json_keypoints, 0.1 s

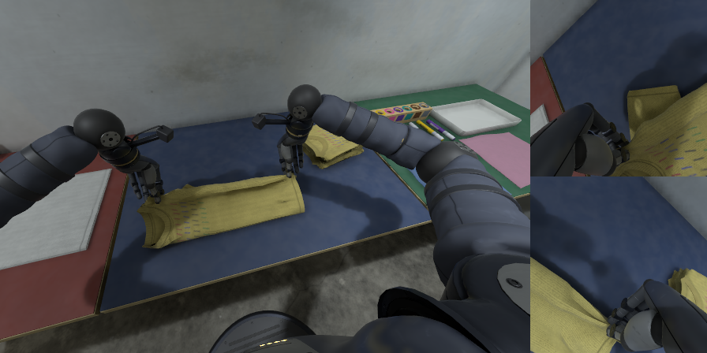R 494 -209 80, -46 1 -89, 89 -3 -46, 0, tips 17 39 125, 22 52 126, 4 49 127, -13 47 121, -27 49 110. L 509 156 85, -46 2 -89, -89 3 46, 0, tips 15 -39 125, 22 -52 126, 4 -53 126, -13 -47 122, -28 -49 110. Base. Camera 125 -23 530, 63 -19 -76, -29 -96 0
{"right": {"points": [549.6, -210.9, 186.9, 485.3, -209.0, 85.1, 503.0, -209.5, 75.9], "thumb": [17.0, 38.7, 125.2], "index": [22.1, 52.2, 126.2], "middle": [3.8, 49.4, 126.7], "ring": [-12.5, 47.2, 121.4], "little": [-27.1, 49.3, 109.6]}, "left": {"points": [563.9, 154.4, 191.8, 500.0, 156.8, 89.8, 517.8, 156.1, 80.6], "thumb": [15.1, -38.6, 124.8], "index": [21.8, -51.9, 126.1], "middle": [3.8, -52.6, 125.6], "ring": [-12.6, -47.3, 121.5], "little": [-27.9, -48.9, 109.6]}, "base": [0.0, 0.0, 0.000]}

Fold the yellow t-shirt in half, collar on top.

{"right": {"points": [559.1, -210.7, 177.3, 493.9, -208.5, 76.1, 511.5, -208.9, 66.7], "thumb": [20.5, 78.0, 103.4], "index": [19.2, 29.6, 115.0], "middle": [5.2, 35.7, 119.0], "ring": [-12.5, 47.7, 121.4], "little": [-27.0, 49.3, 109.6]}, "left": {"points": [573.3, 154.4, 180.2, 508.3, 156.3, 78.8, 526.0, 155.6, 69.4], "thumb": [20.0, -77.5, 103.3], "index": [18.3, -27.7, 115.1], "middle": [4.9, -41.9, 119.8], "ring": [-12.6, -47.2, 121.5], "little": [-27.9, -48.8, 109.6]}, "base": [-0.1, 0.0, 0.000]}
